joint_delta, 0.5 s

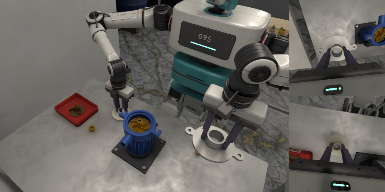R joints 78 61 -98 123 -106 77 -118, 358 -249 23, 0 0 -100, -4 100 0, 36. L joints 111 44 -93 106 -72 97 -115, 426 186 259, 0 0 -100, 5 -100 0, 51. Torso joints 346. Base. Camera 785 188 708, -59 -41 -69, -59 81 2

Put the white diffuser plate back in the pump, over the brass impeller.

R602498589529640621509464 L501500501500501501500490 B500500500
